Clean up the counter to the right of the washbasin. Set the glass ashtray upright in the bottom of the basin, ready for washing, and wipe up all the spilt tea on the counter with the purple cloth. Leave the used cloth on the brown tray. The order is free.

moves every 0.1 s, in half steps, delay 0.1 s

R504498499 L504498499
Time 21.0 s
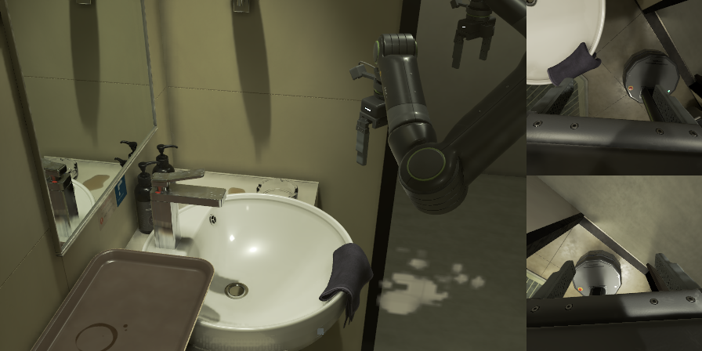C532 R648657657500600500583500556110e694627605 L559652512500600500583500556110e565625444

R504502499 L504502499
R504510499e497508503 L502510499e501518507
R503524497e497522503 L502522499e498528507
R502534499e497532503 L502532499e498540507
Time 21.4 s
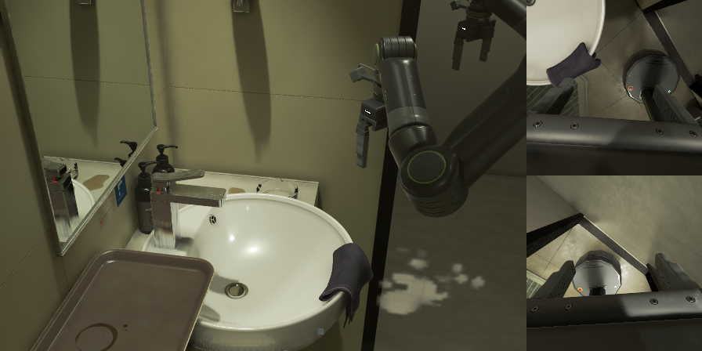C532 R648660657500600500583500556110e694630605 L559655512500600500583500556110e565628444

R502542499e497536503 L503540500e504548507
R503550500e497540500 L504550499e509556508
R504546499e498540501 L503546497e505552506
R504542499e498538501 L503540497e502548506
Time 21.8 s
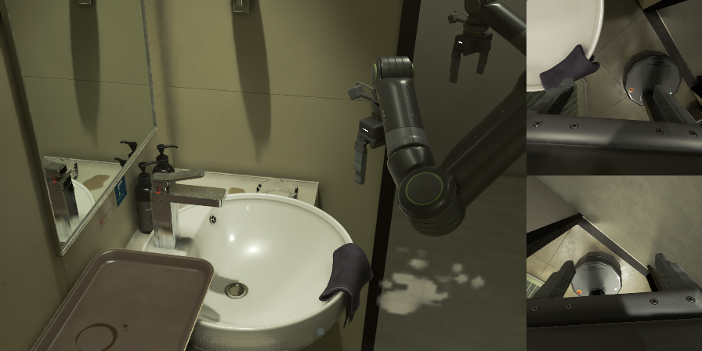C532 R648671657500600500583500556110e694640605 L559666512500600500583500556110e566638444

R502536499e497534503 L503536497e501544507
R502538499e497534503 L504536499e501544507
R502538499e497536503 L503538500e501546507
R504540499e497538503 L503538500e501546507
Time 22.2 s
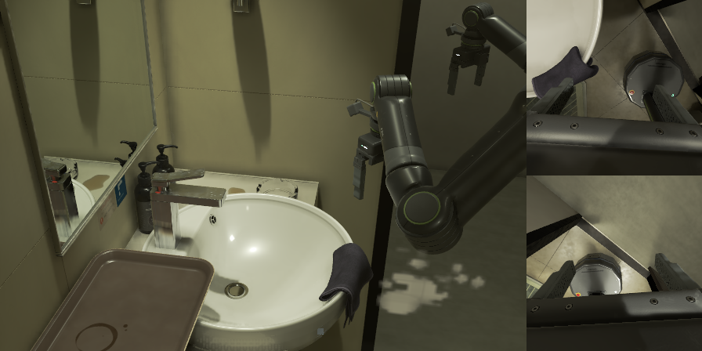C532 R648680657500600500583500556110e694649605 L559675512500600500583500556110e566647445

R504540499e497538503 L502538499e501546507
R504538499e497536503 L502538499e501544507
R503536500e497534503 L503536497e501544507
R503534500e497534503 L504534499e500542506
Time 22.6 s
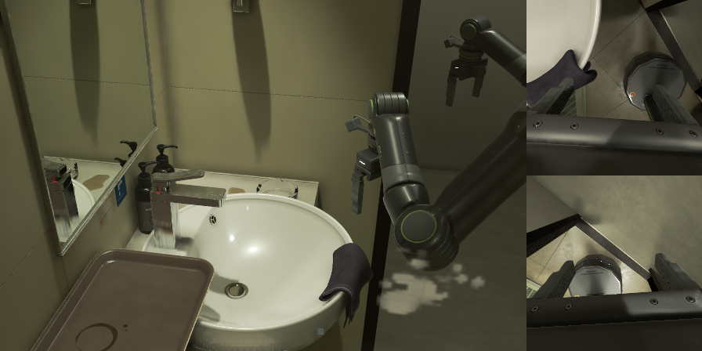C532 R648689657500600500583500556110e694658605 L559684512500600500583500556110e566656445

R502538499e497536503 L503538500e501544507
R503540497e497538503 L502538499e501546507
R503538497e497538503 L502538499e500544506
R503532500e498536504 L503532497e495540507
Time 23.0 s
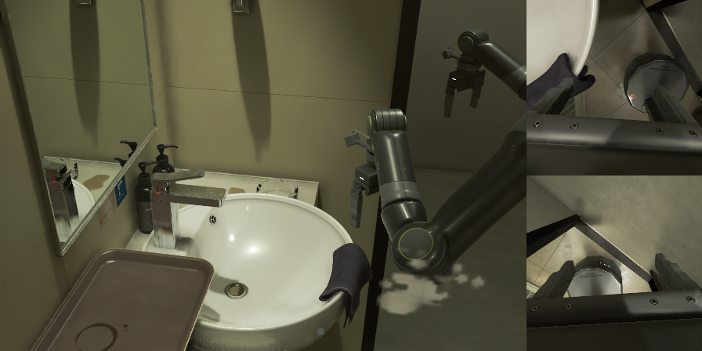C532 R648698657500600500583500556110e694667605 L559693512500600500583500556110e566665445

R503522500e497528505 L504522499e492532506
R503510500e497514503 L503510500e495518507
R504502499
hold
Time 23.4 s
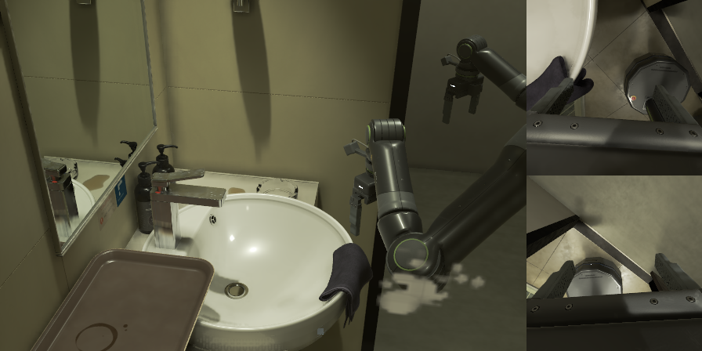C532 R648700657500600500583500556110e693671605 L559696512500600500583500556110e565669445

hold
hold
L500498500
R502500499 L497498505501504502500
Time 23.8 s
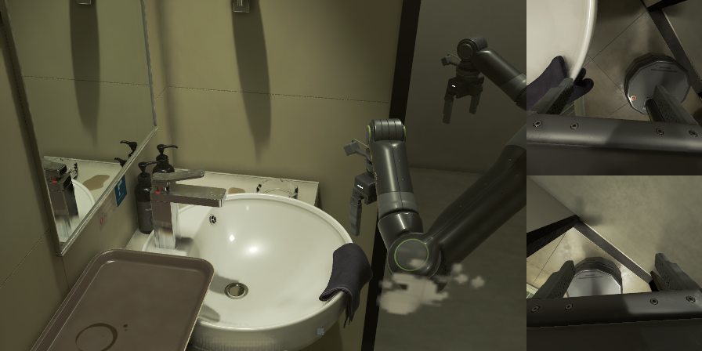C532 R648701657500600500583500556110e694671605 L559696512500600500583500556110e565669445

L492498515504508505493
L481500530506514508500
L469498544509520511485
L463498558512524514500
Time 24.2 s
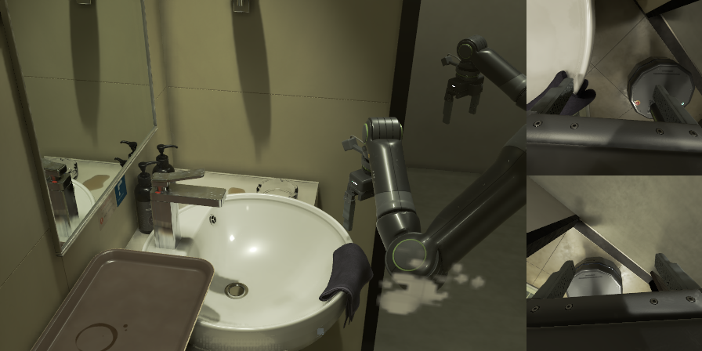C532 R648701657500600500583500556110e693671605 L553696520495600506589502545095e565672450

L458498565513528515492
L455498567513530515500
L455498567512530514492
L455500570508532512500
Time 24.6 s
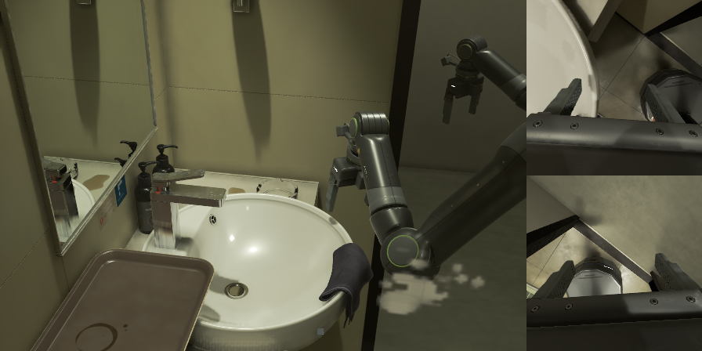C532 R648701657500600500583500556110e693671605 L544696534488598516596507527080e566677462

L452500573504534507493
L450502577498534504500
L448504578493534504493
L451506576488534502500
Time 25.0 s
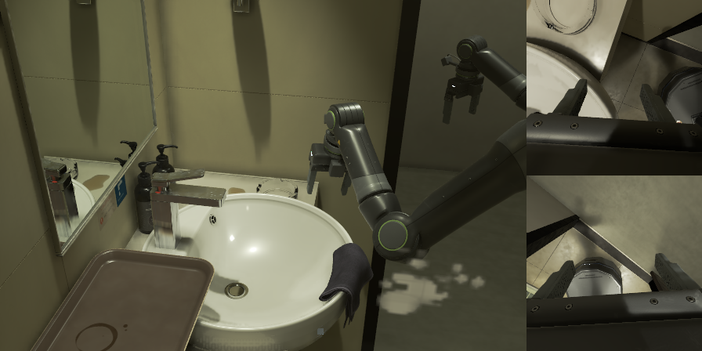C532 R648701657500600500583500556110e693671605 L531697553490598517599511498066e565678482

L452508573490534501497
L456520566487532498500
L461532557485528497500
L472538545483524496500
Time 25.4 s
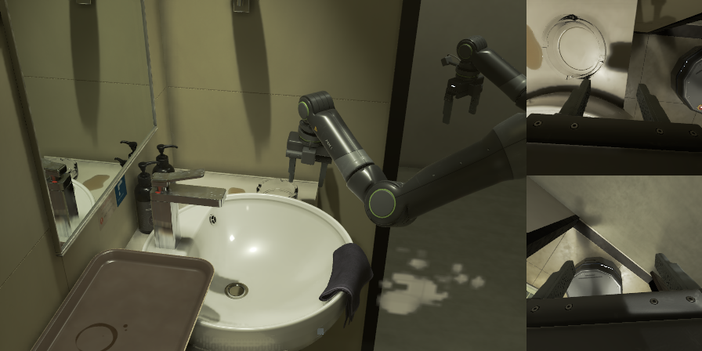C532 R648701657500600500583500556110e694671605 L521703567496600508596506474063e565672504

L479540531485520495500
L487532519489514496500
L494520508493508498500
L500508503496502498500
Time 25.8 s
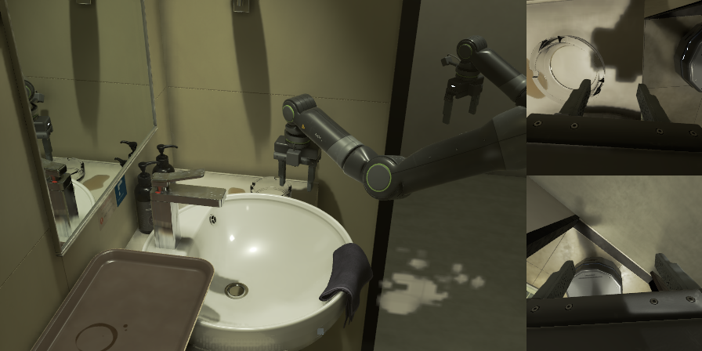C532 R648701657500600500583500556110e694671605 L519709571500600500593500464063e566666514

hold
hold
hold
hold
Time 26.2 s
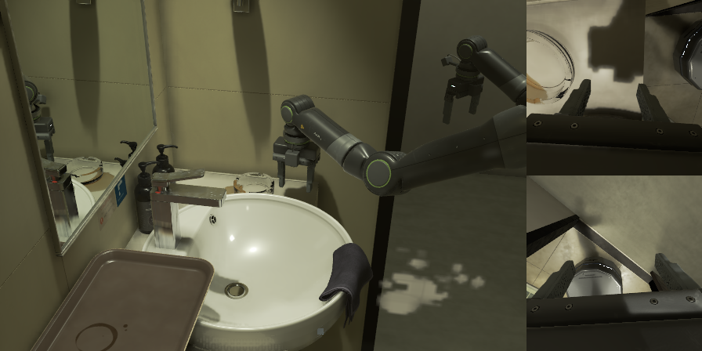C532 R648701657500600500583500556110e694671605 L519710571500600500594500465063e566665515

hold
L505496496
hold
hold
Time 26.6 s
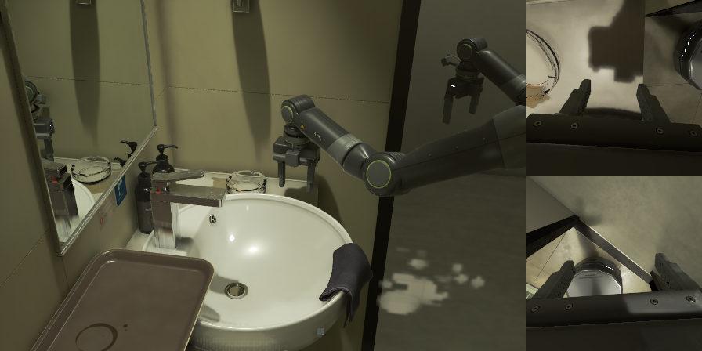C532 R648701657500600500583500556110e694671605 L519709571500600500594500465063e566665515

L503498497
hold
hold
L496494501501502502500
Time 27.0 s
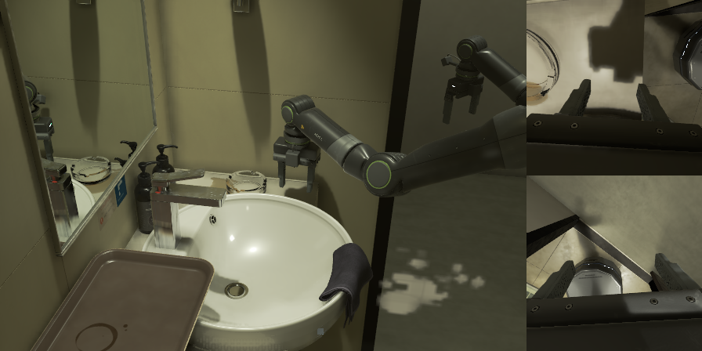C532 R648701657500600500583500556110e694671605 L519710571500600500594500465063e566666515

L487490503503504503500
L474482509502508506500
L460476515503510510500
L450470522505512512500
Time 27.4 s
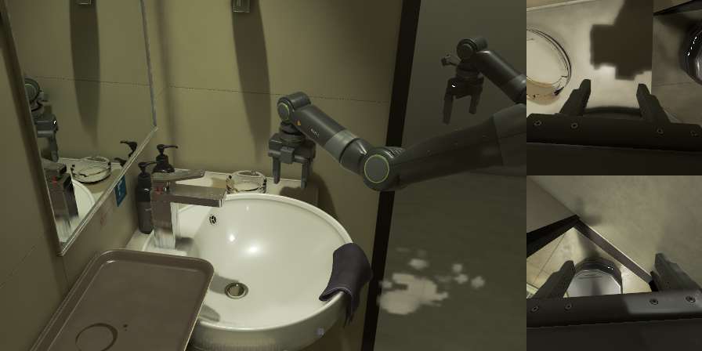C532 R648701657500600500583500556110e694671605 L512707573496600502591505460063e564661517

L444468524508514512500
L447468521508514512500
L456474516505512512500
L469480510502508509500
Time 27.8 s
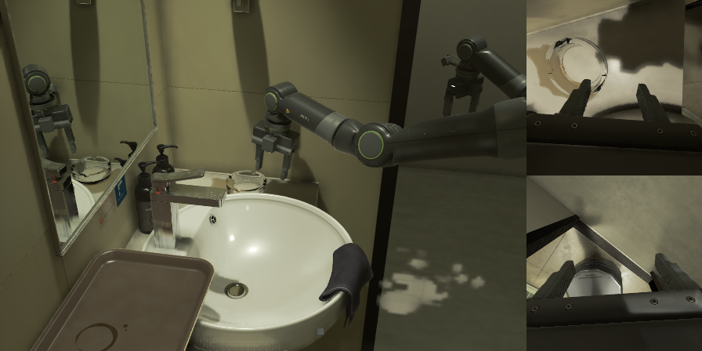C532 R648701657500600500583500556110e694671605 L500701579488599507586514451063e561649523

L485486505502504506500
L497492500503502503500
L503496497
hold
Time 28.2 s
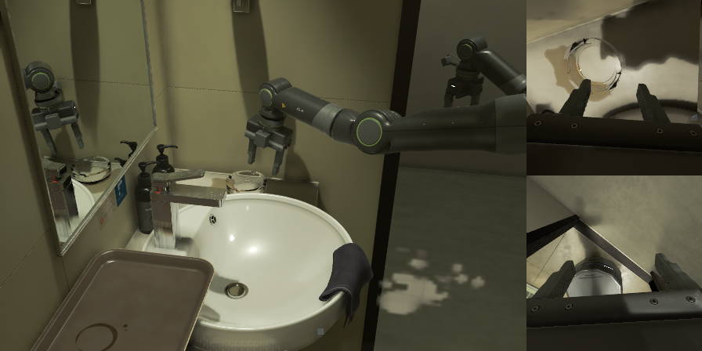C532 R648701657500600500583500556110e694671605 L497699580486599508585516449063e560645525

hold
hold
hold
L509496495
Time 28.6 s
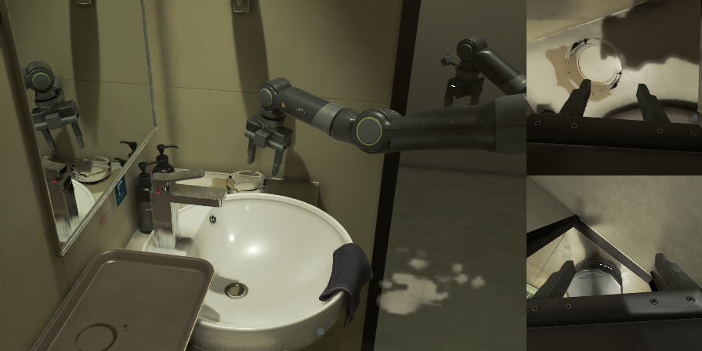C532 R648701657500600500583500556110e694671605 L497699580486599508585516449063e560645525

hold
hold
hold
R502502499 L507502496
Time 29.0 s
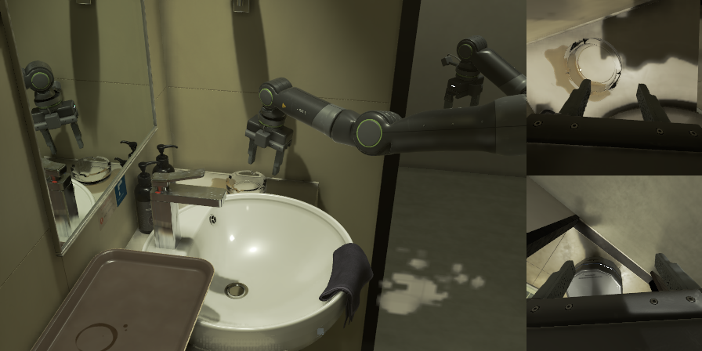C532 R648701657500600500583500556110e694671605 L498699580486599508585516449063e560646525

R502516499e497510503 L507514496e502502512
R503532497e497528503 L506530498e502518512
R504544499e497538503 L506542498e502528512
R503548500e497538500 L506546498e502528512
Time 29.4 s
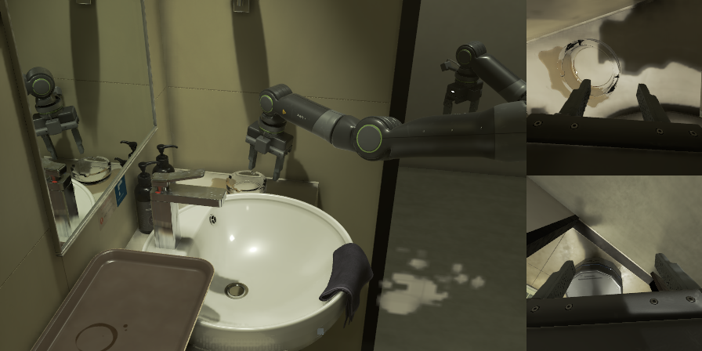C532 R648708657500600500583500556110e694677605 L498706580486599508585516449063e560651525

R502540499e497534503 L505538496e501526510
R503536497e497534503 L505534496e501526510
R503536497e497534503 L506534495e499528508
R502534499e495532504 L506532495e501528507
